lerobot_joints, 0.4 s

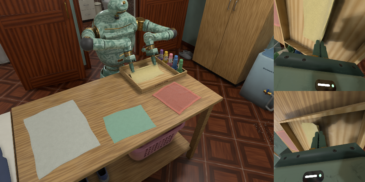R joints 121 27 -105 123 -140 95 -19, 516 -75 52, 45 0 -89, -89 0 -45, 2. L joints 97 39 -80 128 98 -118 34, 522 132 53, 46 1 -89, -89 0 -46, 2. Torso joints 167. Base. Camera 1487 -658 795, -64 41 -64, 54 84 0
{"right_j1.pos": 120.9, "right_j2.pos": 26.7, "right_j3.pos": -104.8, "right_j4.pos": 122.6, "right_j5.pos": -140.0, "right_j6.pos": 95.3, "right_j7.pos": -19.2, "right_grip.pos": 2, "left_j1.pos": 97.3, "left_j2.pos": 38.8, "left_j3.pos": -80.0, "left_j4.pos": 127.5, "left_j5.pos": 98.1, "left_j6.pos": -118.2, "left_j7.pos": 34.2, "left_grip.pos": 2, "t1.pos": 166.6, "forward.pos": 0.0, "left.pos": 0.0, "turn_left.pos": 0.0}

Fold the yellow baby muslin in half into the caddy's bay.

{"right_j1.pos": 120.1, "right_j2.pos": 25.3, "right_j3.pos": -107.3, "right_j4.pos": 129.7, "right_j5.pos": -146.5, "right_j6.pos": 98.4, "right_j7.pos": -11.2, "right_grip.pos": 0, "left_j1.pos": 95.8, "left_j2.pos": 40.0, "left_j3.pos": -83.5, "left_j4.pos": 135.2, "left_j5.pos": 94.1, "left_j6.pos": -119.8, "left_j7.pos": 41.9, "left_grip.pos": 0, "t1.pos": 166.6, "forward.pos": 0.1, "left.pos": -0.1, "turn_left.pos": 0.0}
